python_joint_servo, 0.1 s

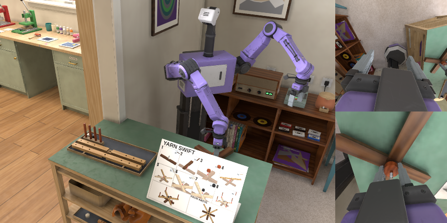R joints 120 3 23 94 -30 -40 -6, 499 -118 52, 0 0 -100, 87 -50 0, 38. L joints 167 24 -8 104 -4 -71 38, 465 390 302, 0 0 -100, 34 -94 0, 94. Torso joints 805. Base. Camera 1639 -832 1075, -82 29 -50, 32 95 3
right.servo_j([2.094, 0.058, 0.408, 1.647, -0.515, -0.706, -0.097])
right.gripper.move(0.038)
left.servo_j([2.910, 0.416, -0.143, 1.810, -0.072, -1.246, 0.659])
left.gripper.move(0.094)
torso.move(0.805)
base.move(0.000, 0.000, 0.000)

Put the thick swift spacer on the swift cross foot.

right.servo_j([2.076, 0.050, 0.402, 1.637, -0.522, -0.692, -0.098])
right.gripper.move(0.028)
